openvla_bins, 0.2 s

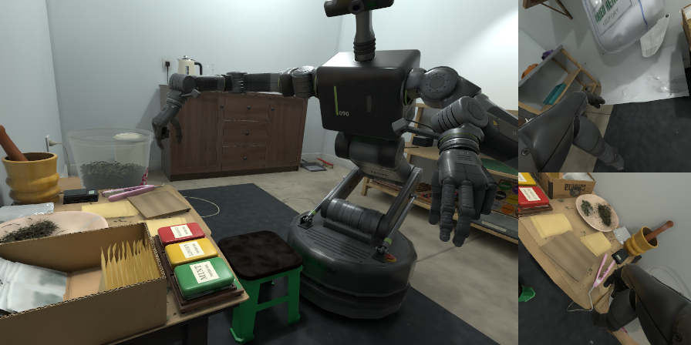R -324 -105 1007, 6 90 44, -67 36 -65, 35, tips 15 13 124, 15 81 125, 6 43 74, -9 40 66, -21 39 60. L 313 92 474, -14 98 11, 35 -6 93, 96, tips 14 13 123, 24 -106 124, 6 -106 126, -10 -40 66, -22 -40 59. Base. Camera 379, 8 -96 -28

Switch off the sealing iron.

150 107 138 128 128 128 92 128 128 128 128 128 128 128 128 128 128 128 128 128 128 128 128 128 128 128 128 128 255 128 128 128 128 128 128 128 128 128 128 128 128 128 128 128 128 128 128
